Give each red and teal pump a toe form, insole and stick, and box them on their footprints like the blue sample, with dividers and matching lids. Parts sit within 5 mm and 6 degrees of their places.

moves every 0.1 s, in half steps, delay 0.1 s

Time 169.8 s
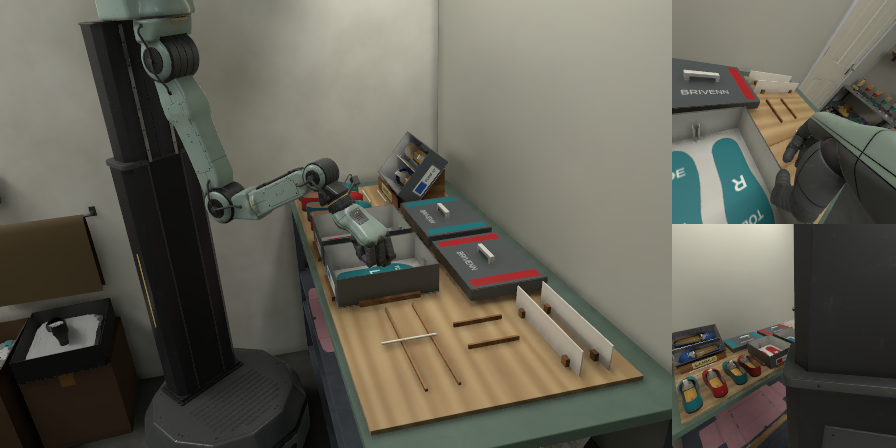C525 R513664534507600506563500422005t522539628i524574631m508553589r487548579e417635592

R530524394495542505500
R531538398495540505500
R526544409495536505500
R522544420495532505500
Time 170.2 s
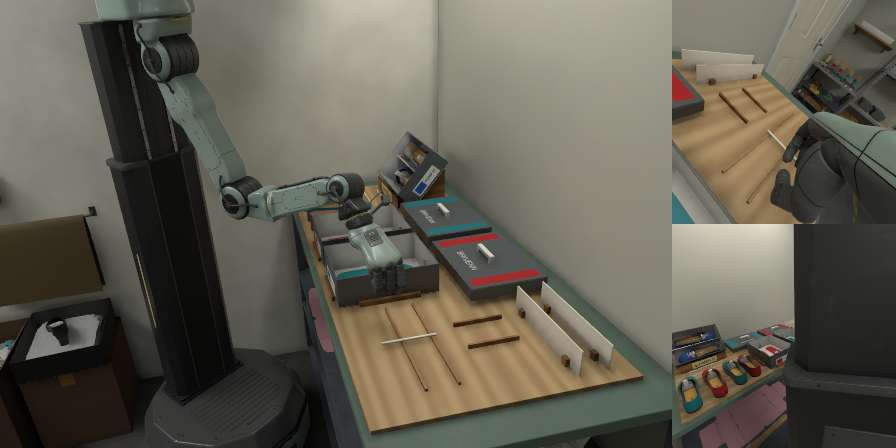C525 R519670514505600503540501409005t522539628i524574631m508553589r487548579e427630585

R522542430497528505500
R519540440497524505500
R516540449496522503500
R513542453496518503500
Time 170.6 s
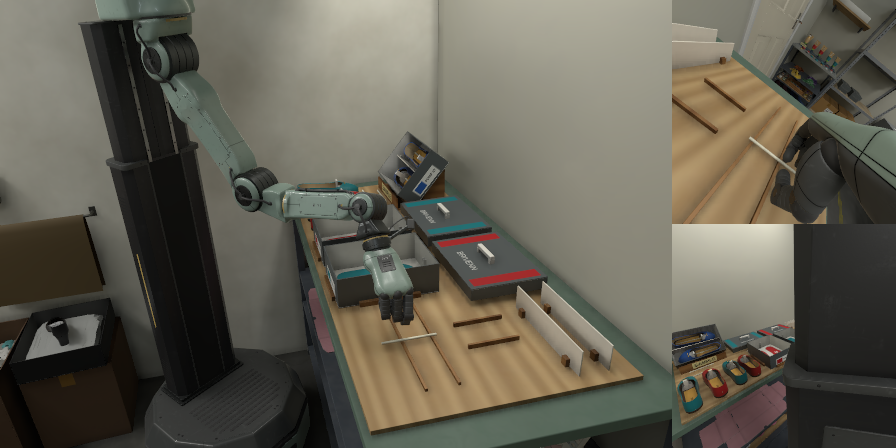C525 R523681498502600501519501402005t522539628i524574631m508553589r487548579e440620574

R511536464498514502500
R507528479498508500500
R502516490498504500500
hold
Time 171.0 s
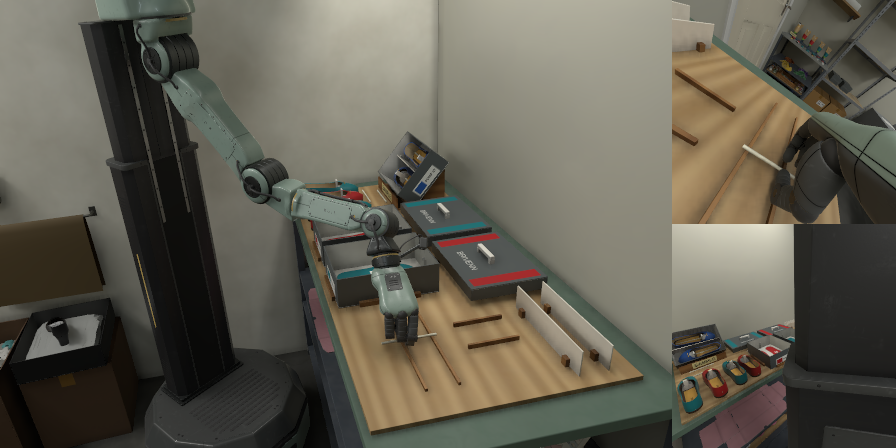C525 R524687493500600501512500401005t522539628i524574631m508553589r487548579e446614570

R502498500
hold
hold
R504502501496498499500
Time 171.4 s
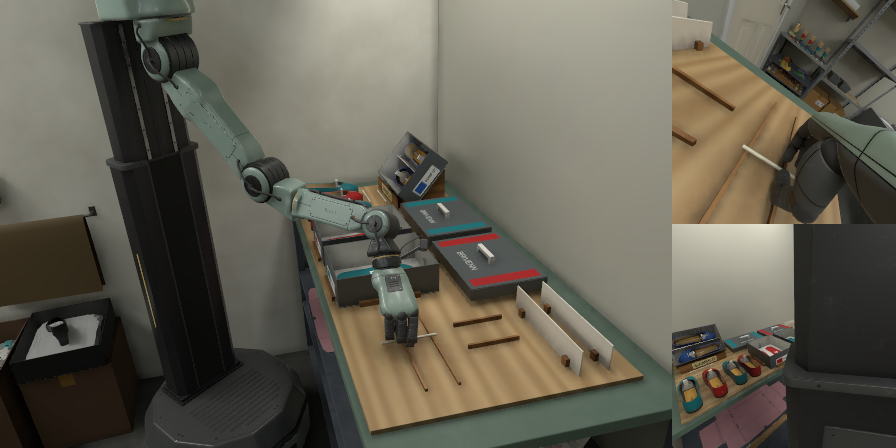C525 R524687493500600500512500401005t522539628i524574631m508553589r487548579e446613570

R507504503491498497500
R505508505492500499500
R504510501
hold
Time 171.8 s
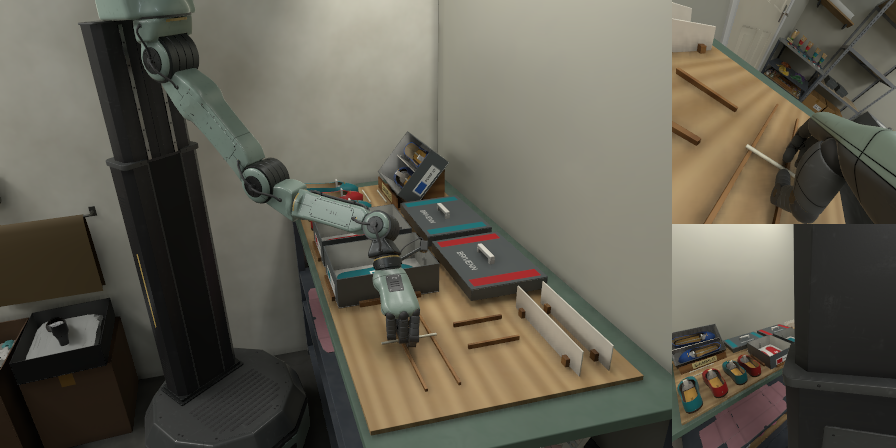C525 R526688493501600495513495401005t522539628i524574631m508553589r487548579e446614571

R500502500
hold
hold
hold
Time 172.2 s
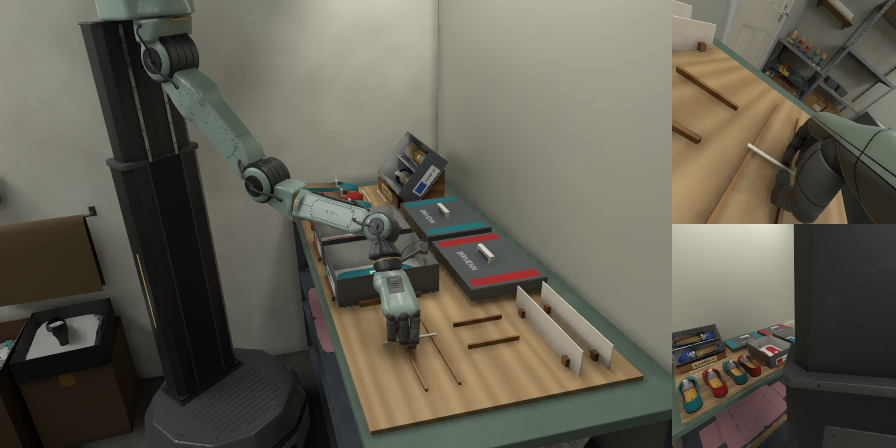C525 R526689493501600495513495401005t522539628i524574631m508553589r487548579e446614571

hold
Rt500503500i500496500
Rt500504500i501495500
Rt500504500i501495500
Rt500503500i501495500
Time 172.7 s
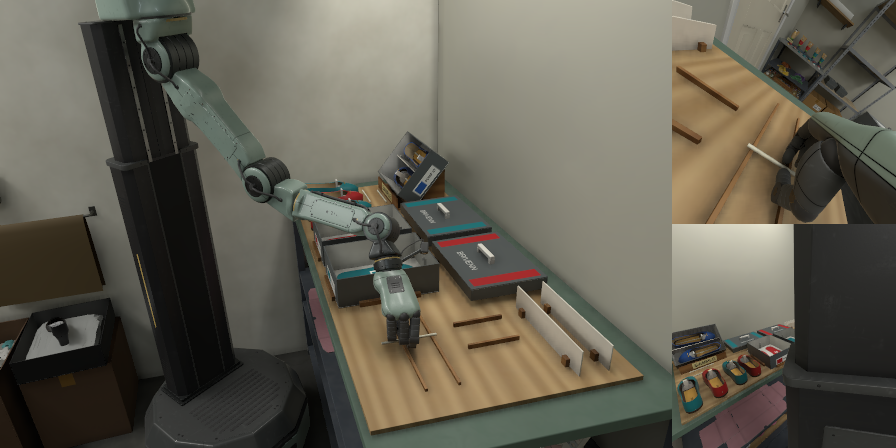C525 R526689493501600495513495401001t522542628i524571631m508553589r487548579e446614571

Rt500503500i500495500
Rt500503500i500495500
Rt500499499i500499499
Rt500501499i500499498m500500498r500500498
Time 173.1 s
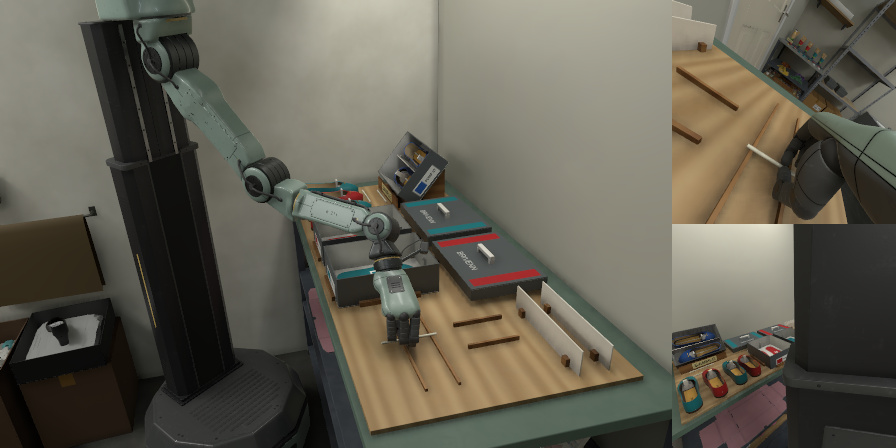C525 R526689493501600495513495401000t522545629i525565631m508553589r487548579e446614571

Rm500499496r500500497
Rt500503499i500498499r500500496
Rm500500496r500500497
Rr500501497
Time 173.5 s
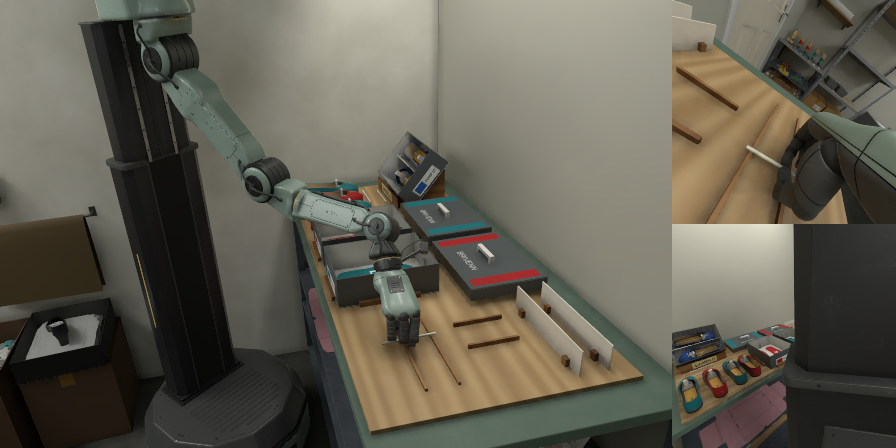C525 R526689493501600495513495401000t522545628i525565630m508552586r487548576e446614571

Rm500501497
R500488500
R500472500
R498446502500498500500
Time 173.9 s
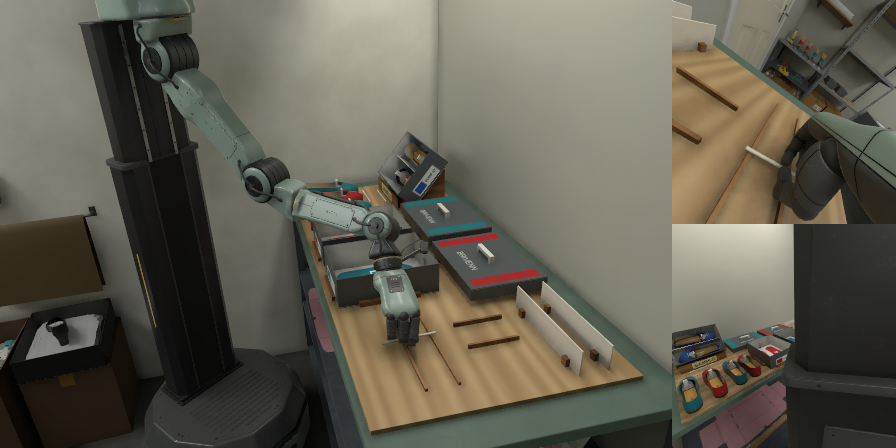C525 R526688493501600495513495401000t522545628i525565630m508553582r487549573e446614571

R499420504
R495414517500494502500
R491424536498486502500
R487440559499478504500
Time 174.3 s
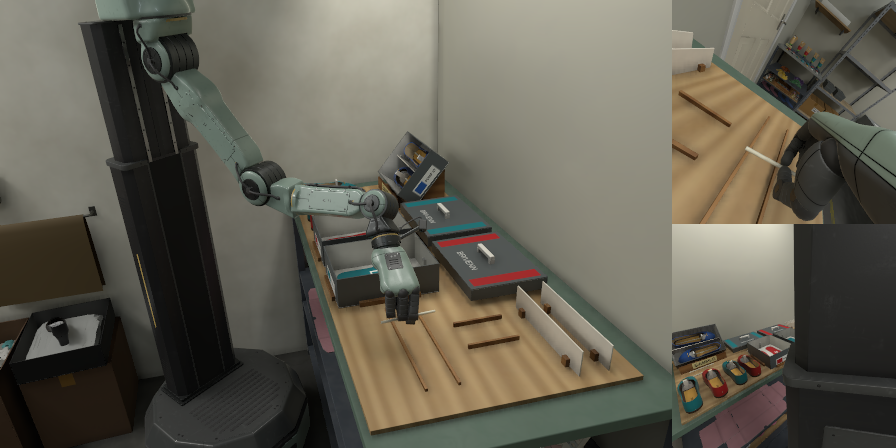C525 R525670496501600495516495401000t522545628i525565630m508553582r487549573e441619575

R483448575499472504500
R481452586499468506500
R478450594499466506500
R477450599499464506500
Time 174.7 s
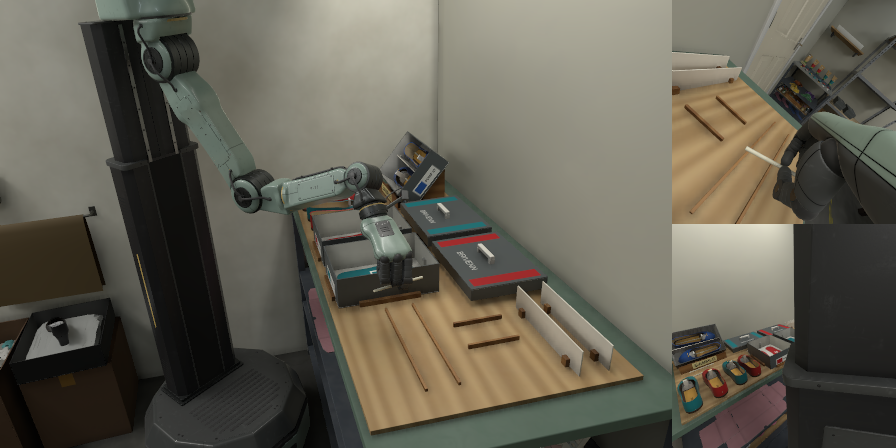C525 R522660510500600493534493406000t522545628i525565630m508553582r487549573e435626582

R476456605499460506500
R476464607499460508500
R474478609497458507500
R475490611497458507500
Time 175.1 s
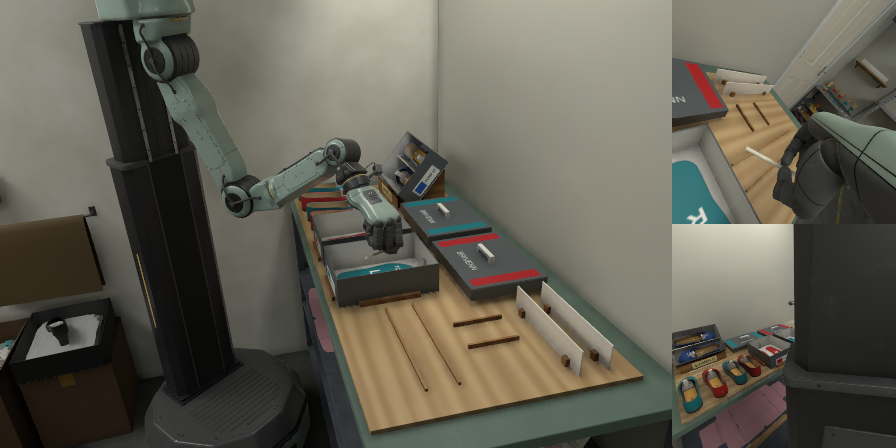C525 R516649535498599490563493422000t522545628i525565630m508553582r487549573e423634594

R475498613497458507500
R475500613497458505500
R473500613497458505500
R473500613497458505500
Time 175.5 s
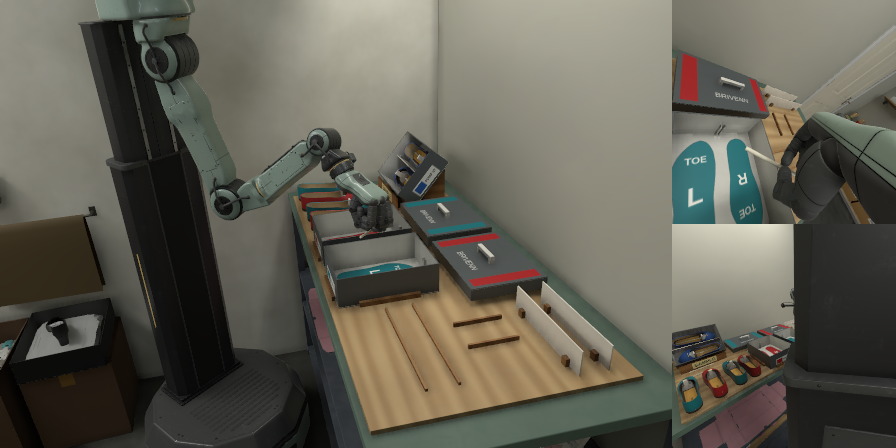C525 R510648559499599485584493446000t522545628i525565630m508553582r487549573e411638603

R475500613497458505500
R475500613497458505500
R473500613496458503500
R473500611496458503500
